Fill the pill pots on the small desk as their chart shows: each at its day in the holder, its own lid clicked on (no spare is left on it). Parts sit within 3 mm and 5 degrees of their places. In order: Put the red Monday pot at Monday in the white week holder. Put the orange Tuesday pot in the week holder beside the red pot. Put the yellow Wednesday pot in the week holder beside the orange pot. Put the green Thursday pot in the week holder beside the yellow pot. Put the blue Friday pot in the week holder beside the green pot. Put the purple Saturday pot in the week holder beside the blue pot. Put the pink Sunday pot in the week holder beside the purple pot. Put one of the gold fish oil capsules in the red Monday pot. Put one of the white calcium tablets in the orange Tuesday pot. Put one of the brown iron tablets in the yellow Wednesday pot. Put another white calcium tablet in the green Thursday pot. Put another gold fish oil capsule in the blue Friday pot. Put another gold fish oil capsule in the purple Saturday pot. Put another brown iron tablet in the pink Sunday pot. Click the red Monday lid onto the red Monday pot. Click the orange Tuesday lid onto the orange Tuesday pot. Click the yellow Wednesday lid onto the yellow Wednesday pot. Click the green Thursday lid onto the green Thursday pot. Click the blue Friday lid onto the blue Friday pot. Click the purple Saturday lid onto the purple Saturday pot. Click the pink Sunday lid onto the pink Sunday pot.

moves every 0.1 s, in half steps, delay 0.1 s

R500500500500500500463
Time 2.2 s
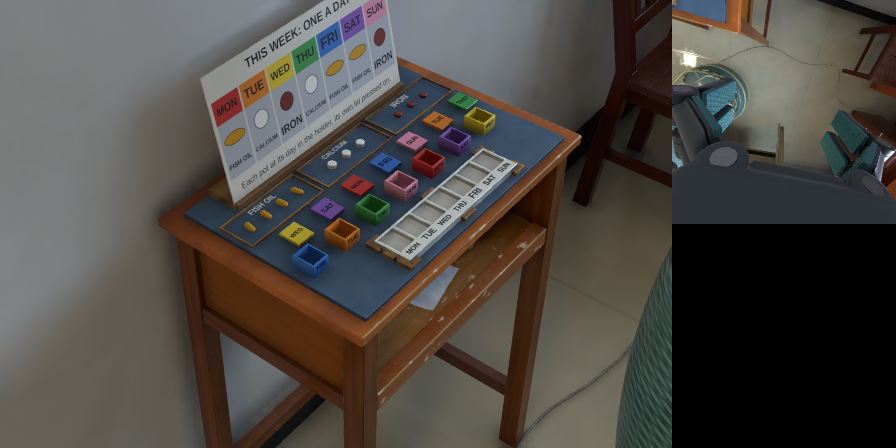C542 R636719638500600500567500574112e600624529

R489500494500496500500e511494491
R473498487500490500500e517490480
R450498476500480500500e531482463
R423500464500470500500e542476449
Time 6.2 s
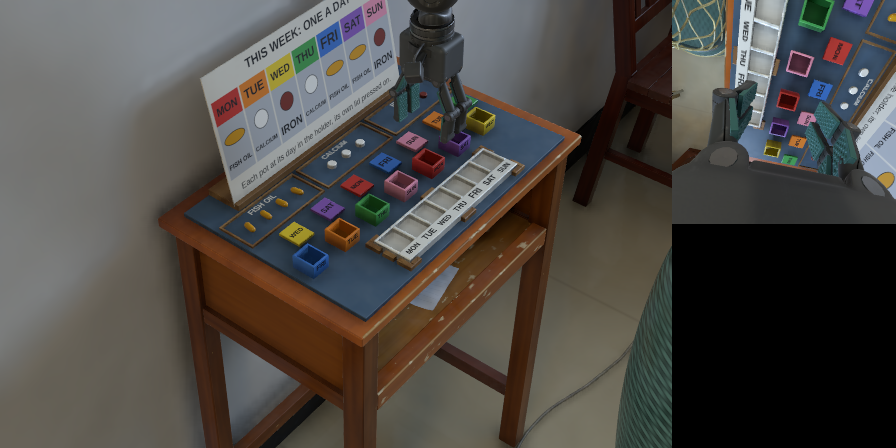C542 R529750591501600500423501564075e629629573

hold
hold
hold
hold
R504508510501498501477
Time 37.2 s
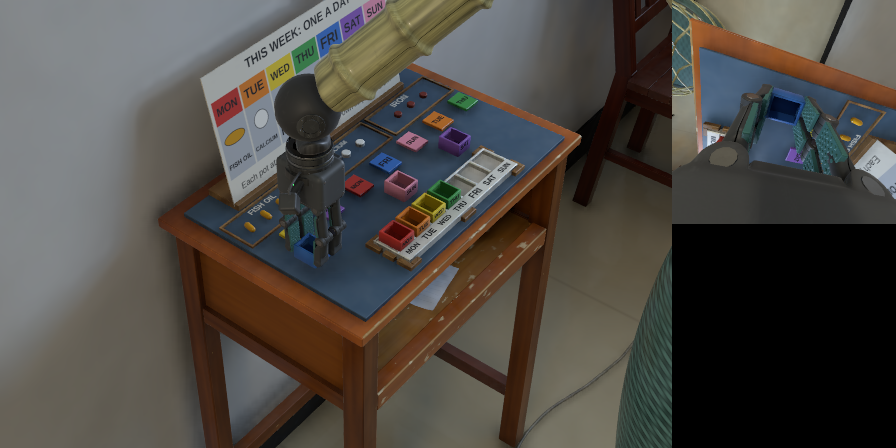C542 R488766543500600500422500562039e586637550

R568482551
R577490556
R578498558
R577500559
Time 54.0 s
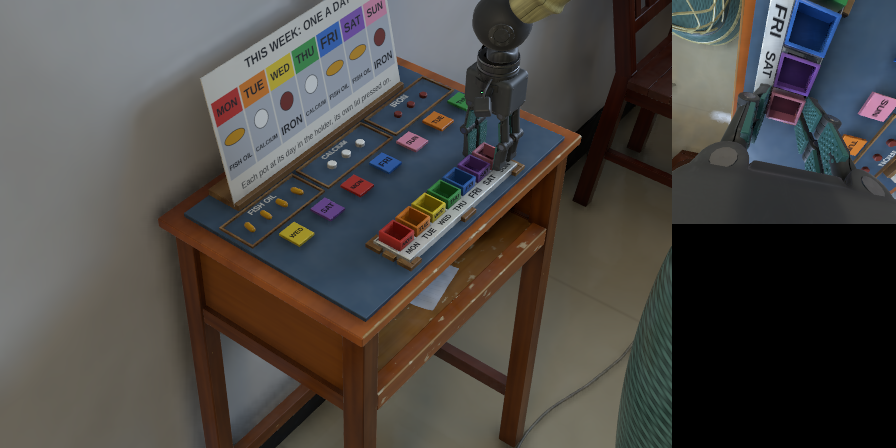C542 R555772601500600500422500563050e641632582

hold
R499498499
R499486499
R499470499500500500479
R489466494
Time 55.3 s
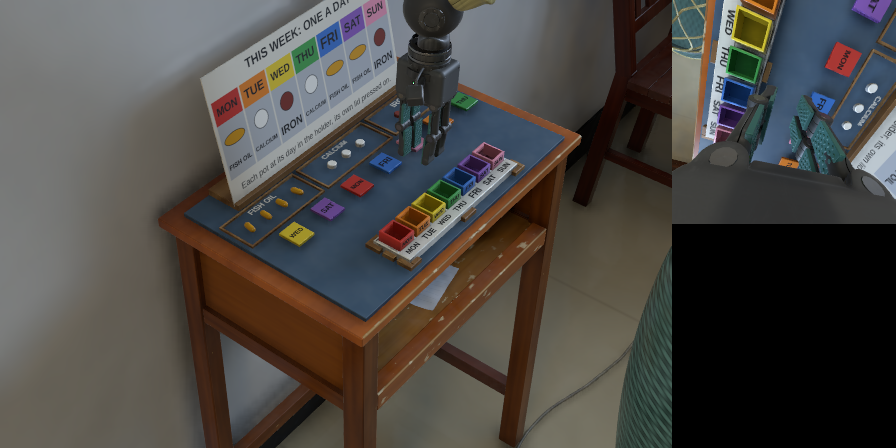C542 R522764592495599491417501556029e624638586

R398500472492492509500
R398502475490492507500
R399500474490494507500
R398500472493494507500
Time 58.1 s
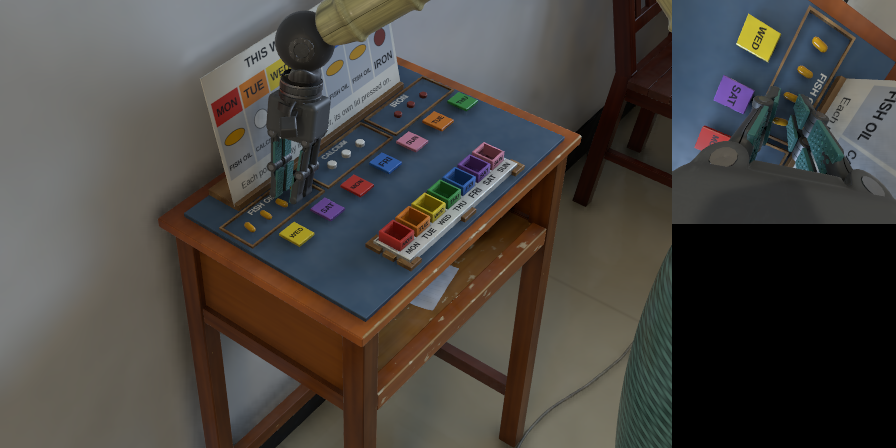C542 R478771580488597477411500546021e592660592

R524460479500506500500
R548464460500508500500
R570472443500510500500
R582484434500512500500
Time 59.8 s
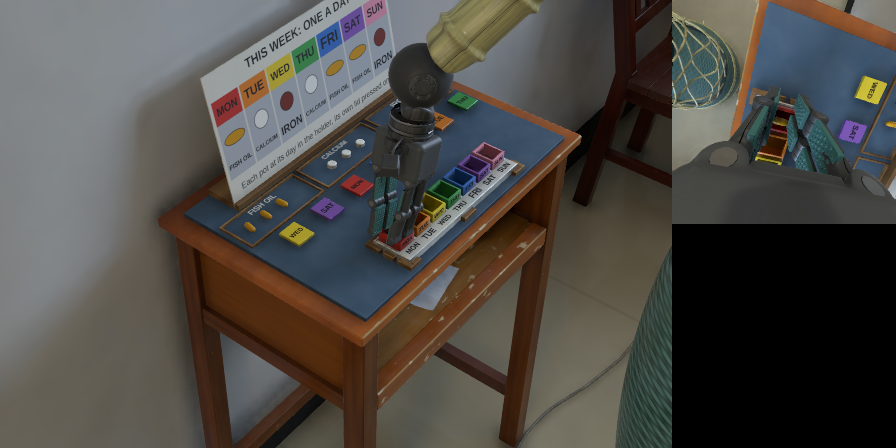C542 R515768550484597480422500563021e615634575

hold
hold
hold
R499496499
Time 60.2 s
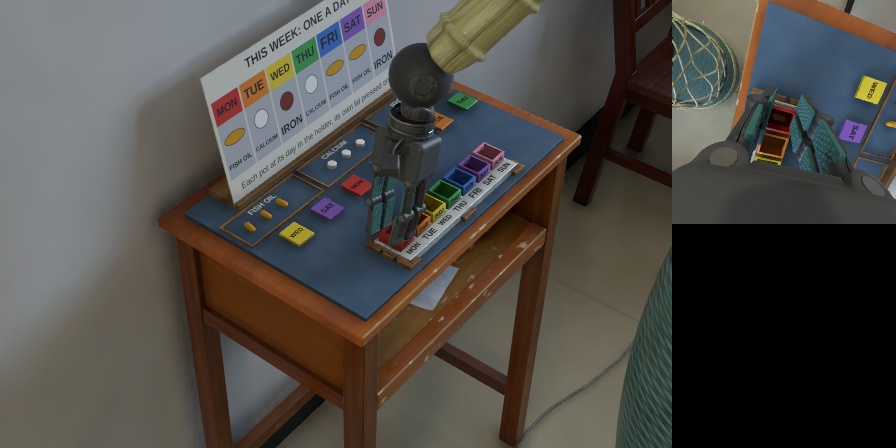C542 R515768550484597480422500563031e615634575

R499488499
R496484507500500500490
R490488521500500500490
R478494543500500500497
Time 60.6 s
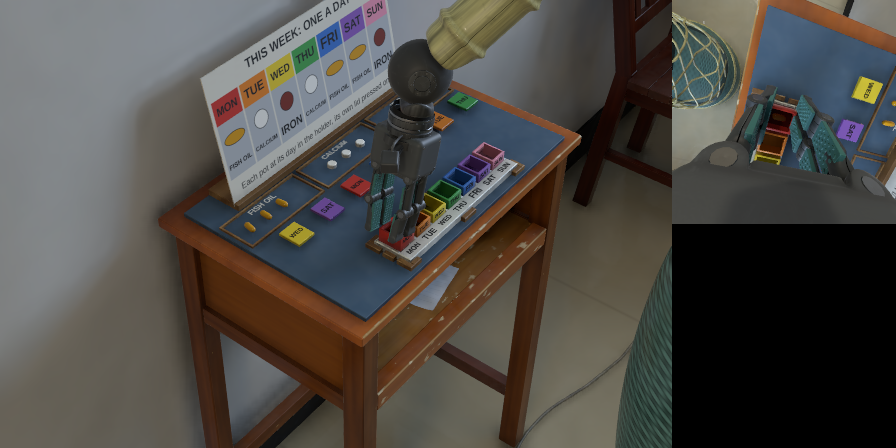C542 R514765551484597480422500563021e616634576

R465496564
R458498579
R457500584
R457500584
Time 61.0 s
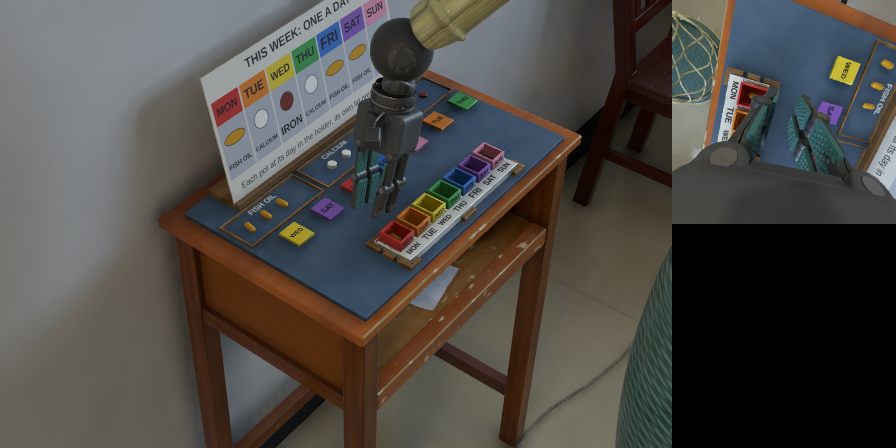C542 R507764566484597480422501563024e613640584

R457500584
R457500584
R457500581
R459508572
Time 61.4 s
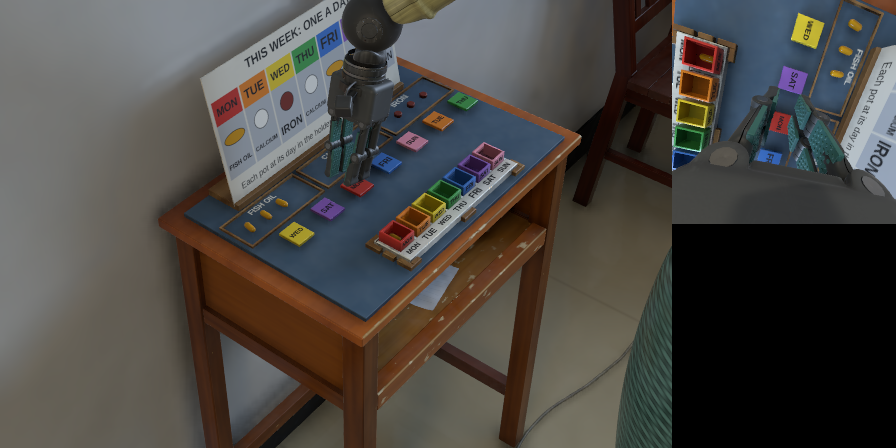C542 R497764584484597480422501563024e609648592

R466522562
R476528544
R487522524
R494510509
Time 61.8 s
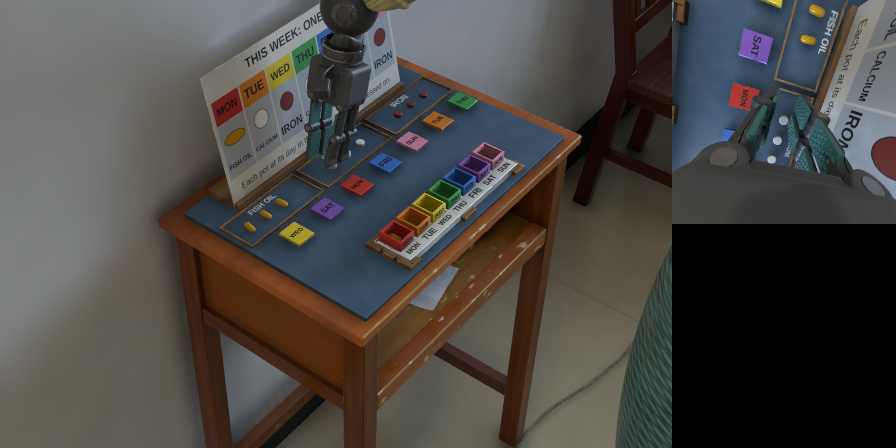C542 R491769596485597479422501563024e604655596

hold
hold
hold
hold
hold
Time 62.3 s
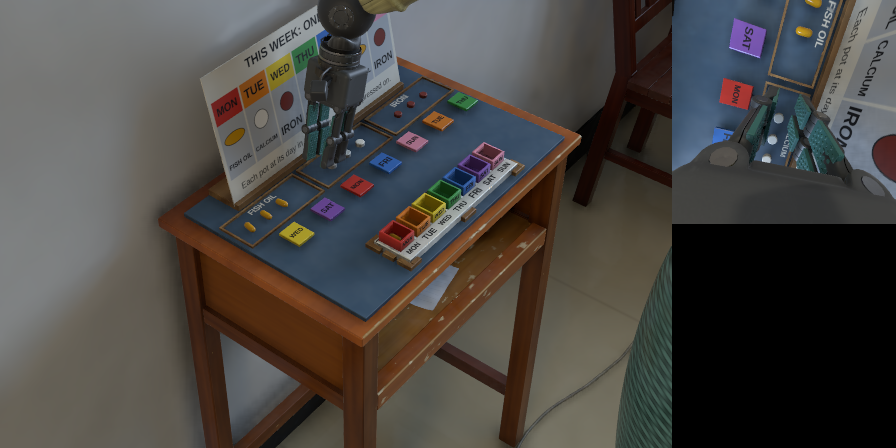C542 R490770597484597480422500563024e604655596

R501516501
R503528500
R503528500
R500514500
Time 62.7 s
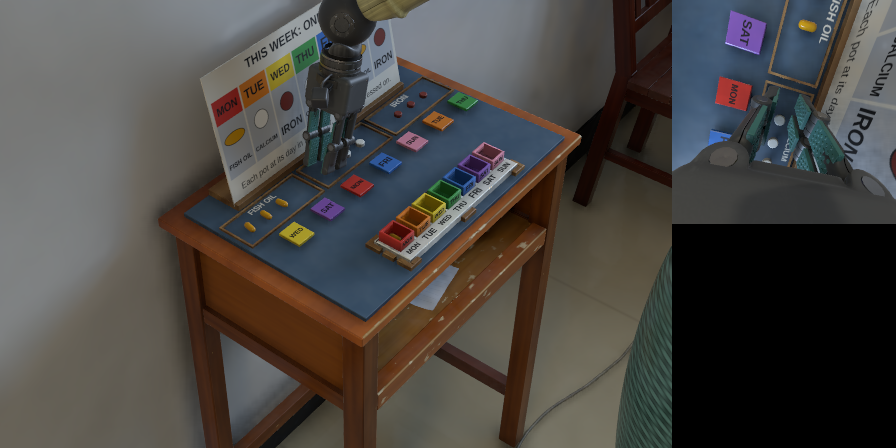C542 R491774597484597480422500563024e603657597

R499504499
R499502499500500500488
hold
hold
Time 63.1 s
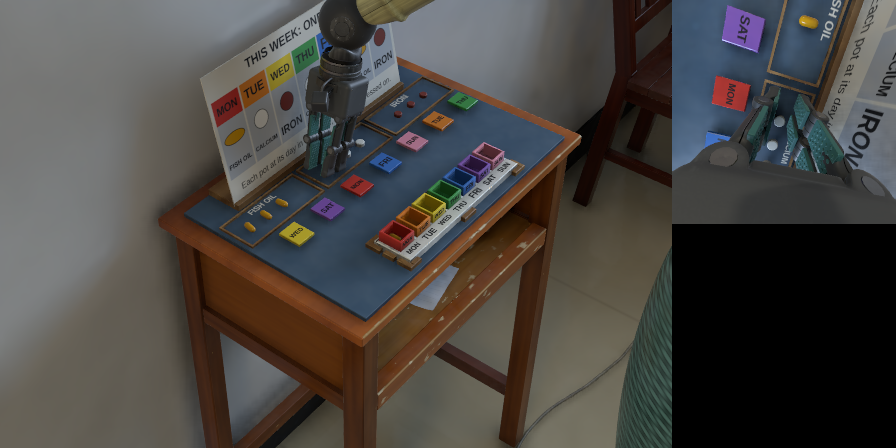C542 R491775597484597480422500563014e603657597

R501502499499500501496
hold
hold
R501486499
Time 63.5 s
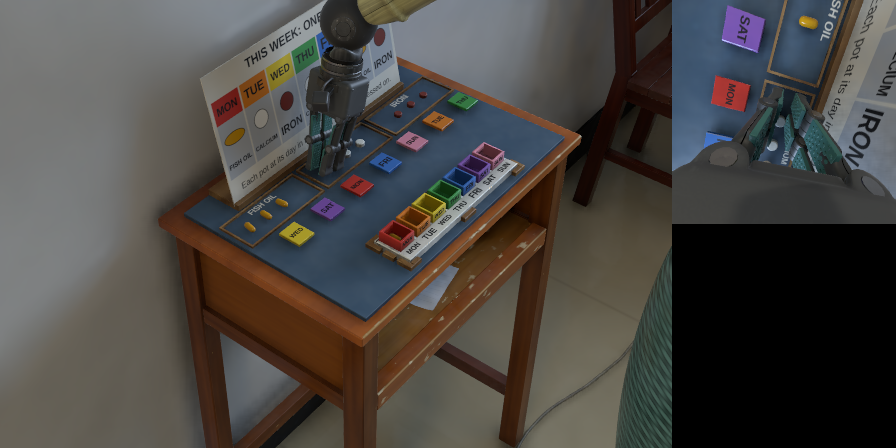C542 R491775597483597480422500563014e603657597

R501470496
R508456489
R520456474
R539462449
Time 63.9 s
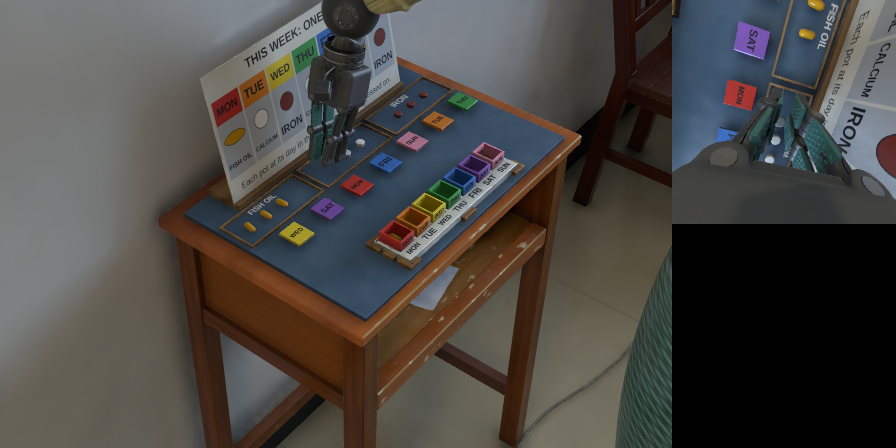C542 R493767594483596480422500563014e607653595

R556472426
R565484415
R566494413
R569500413
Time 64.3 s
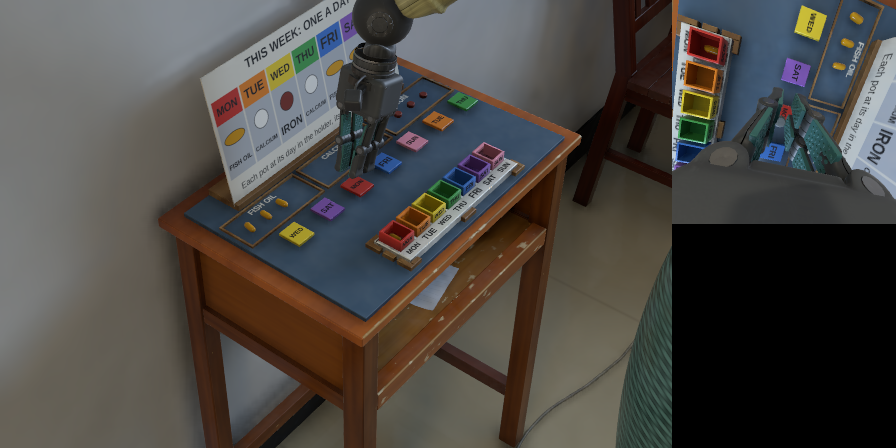C542 R506763577483597480422499563014e617642588

R567502415
R559508423
R549516436
R531518457
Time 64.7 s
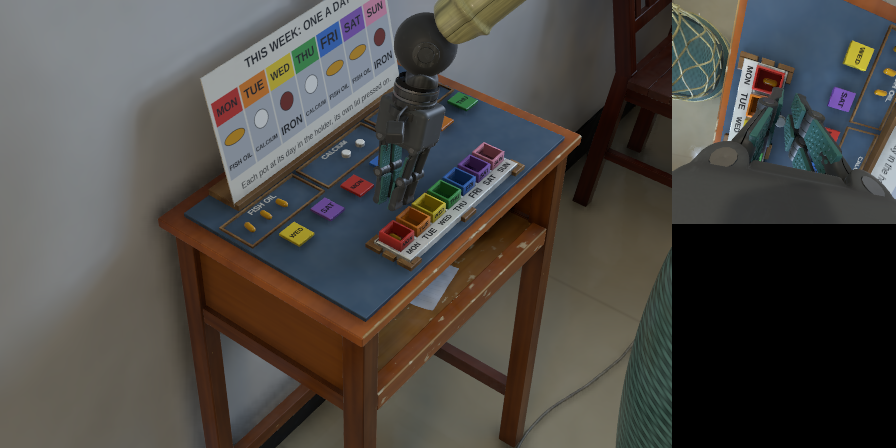C542 R519765561483597480422499563014e623635581

R515514479
R504510493
R500506500
hold
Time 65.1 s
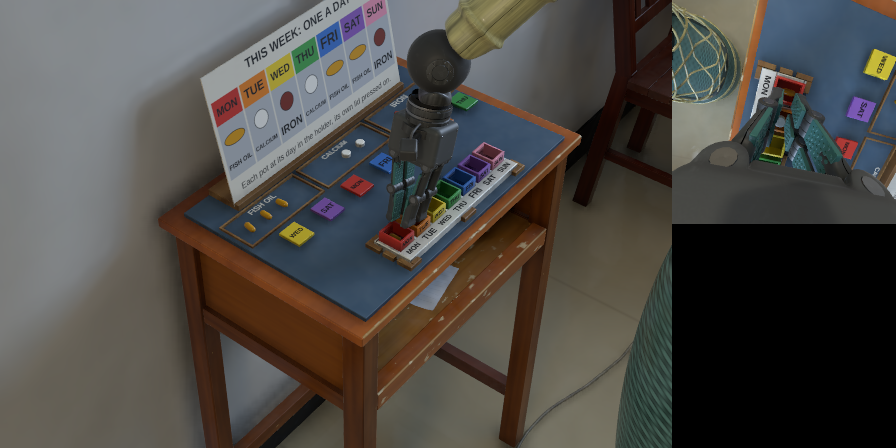C542 R521767558484596480422500563014e622634580

hold
hold
R499500499501500499510
hold
hold
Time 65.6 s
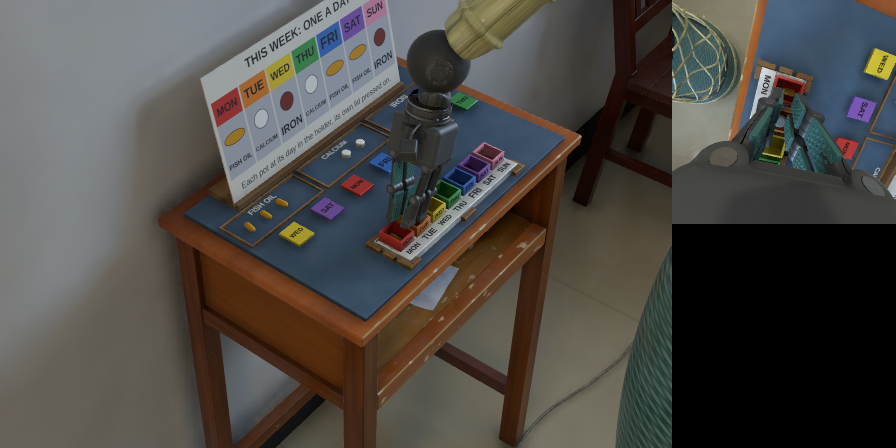C542 R521767558484597480422500563019e622634579

hold
R500496500
R500488500
R500484508
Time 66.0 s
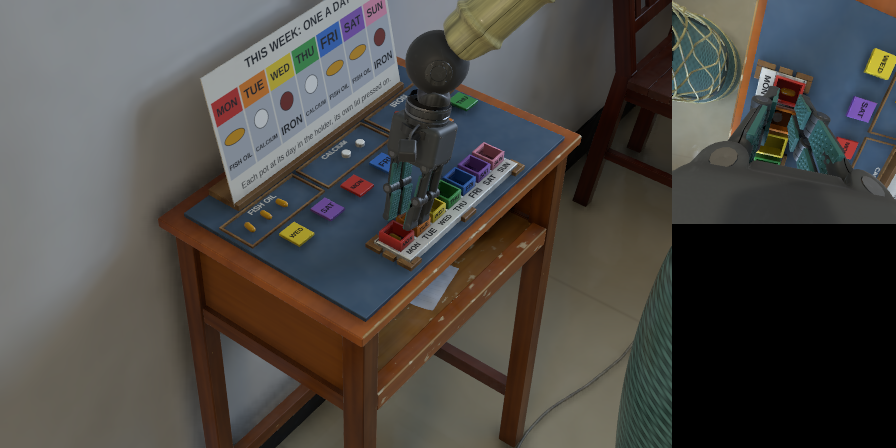C542 R521767558484597480422500563024e622634579

R500488525
R497494554
R496498583
R496498603
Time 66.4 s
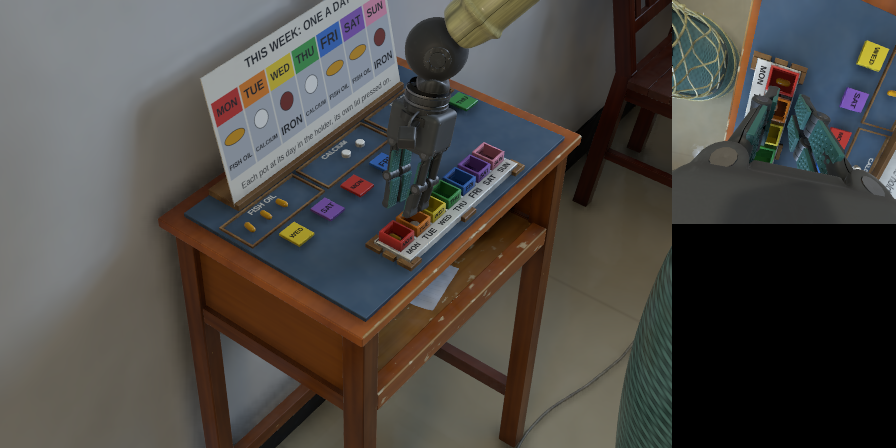C542 R520765566484597480422500563024e626637585

R496498609
R495500608
R494500606
R495500608
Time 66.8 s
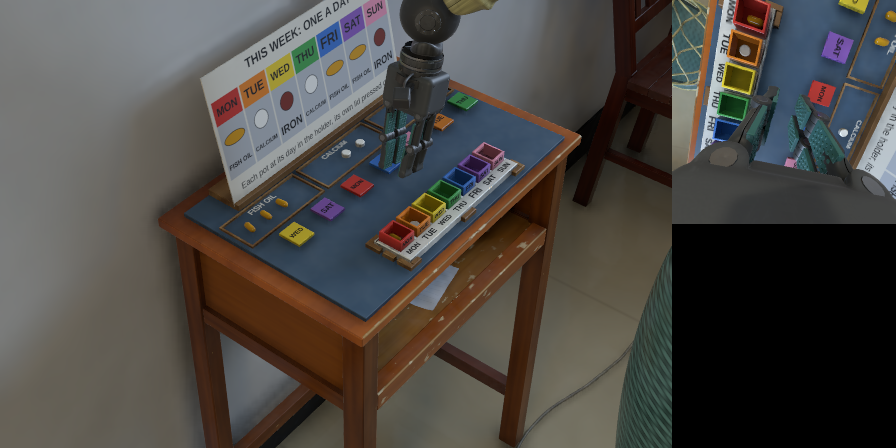C542 R519764590484597480422500563024e630644596

R495500608
R495500608
R495500608
R495508599
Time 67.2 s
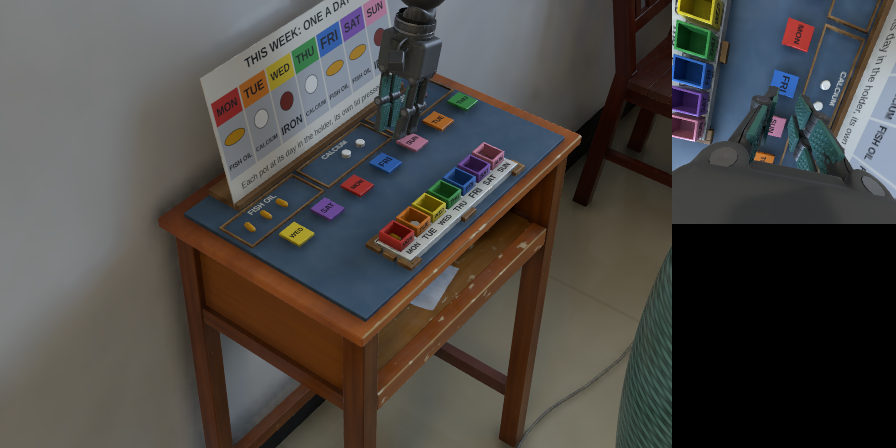C542 R518764614484597480422501563024e631652605

R496522583
R496528558
R497520531
R500510511501500501500
